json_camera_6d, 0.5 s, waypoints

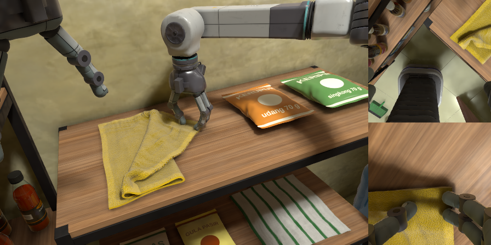R 17 -3 731, 9 85 51, 87 18 -46, 30, tips 0 -24 146, 12 23 147, -12 23 146. L -152 -12 321, 9 85 51, 52 -48 71, 126, tips 0 75 145, 12 -74 147, -12 -74 147. Camera 1244, -9 -85 -51
{"right": {"position": [0.017, -0.003, 0.731], "rotation": [0.483, -0.487, 0.727, 0.871, 0.184, -0.455], "gripper": 0.030, "thumb": [0.000, -0.024, 0.146], "index": [0.012, 0.023, 0.147], "middle": [-0.012, 0.023, 0.146]}, "left": {"position": [-0.152, -0.012, 0.321], "rotation": [-0.850, -0.204, 0.485, 0.519, -0.478, 0.709], "gripper": 0.126, "thumb": [0.000, 0.075, 0.145], "index": [0.012, -0.074, 0.147], "middle": [-0.012, -0.074, 0.147]}}

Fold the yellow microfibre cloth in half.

{"right": {"position": [0.015, -0.001, 0.734], "rotation": [0.483, -0.487, 0.728, 0.871, 0.185, -0.455], "gripper": 0.018, "thumb": [0.000, -0.017, 0.146], "index": [0.012, 0.016, 0.147], "middle": [-0.012, 0.018, 0.146]}, "left": {"position": [-0.152, -0.012, 0.320], "rotation": [-0.850, -0.204, 0.485, 0.519, -0.479, 0.708], "gripper": 0.126, "thumb": [0.000, 0.075, 0.145], "index": [0.012, -0.074, 0.147], "middle": [-0.012, -0.074, 0.147]}}
